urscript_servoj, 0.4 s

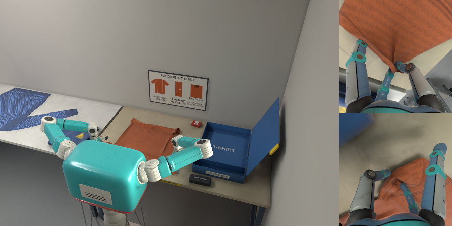R joints 85 70 -98 112 89 -64 -50, 425 -306 31, 0 0 -100, -29 96 0, 33, tips 0 -23 123, 91 0 113, 0 23 123, -94 0 111. L joints 68 77 -81 121 -98 71 -47, 378 319 26, -1 0 -100, -30 -95 0, 0, tips 0 7 125, 75 0 122, 0 -6 126, -75 0 122. Torso joints 401. Base. Camera -911 -691 1456, 77 26 -58, 31 -95 -1
servoj([1.4783, 1.2288, -1.7164, 1.9470, 1.5616, -1.1100, -0.8665]) # right
rq_move(189) # right
set_thumb([0.000, -0.023, 0.123]) # right
set_index([0.091, 0.000, 0.113]) # right
set_middle([0.000, 0.023, 0.123]) # right
set_ring([-0.094, 0.000, 0.111]) # right
servoj([1.1840, 1.3407, -1.4064, 2.1200, -1.7065, 1.2468, -0.8224]) # left
rq_move(255) # left
set_thumb([0.000, 0.007, 0.125]) # left
set_index([0.075, 0.000, 0.122]) # left
set_middle([0.000, -0.006, 0.126]) # left
set_ring([-0.075, 0.000, 0.122]) # left
set_torso([0.401])
set_base([0.000, 0.000, 0.0000])

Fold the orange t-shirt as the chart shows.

servoj([1.4901, 1.2226, -1.7092, 1.9614, 1.5665, -1.1232, -0.8187]) # right
rq_move(187) # right
set_thumb([0.000, -0.024, 0.123]) # right
set_index([0.095, 0.000, 0.110]) # right
set_middle([0.000, 0.024, 0.123]) # right
set_ring([-0.097, 0.000, 0.108]) # right
set_thumb([0.000, -0.025, 0.098]) # left
set_middle([0.000, 0.037, 0.083]) # left
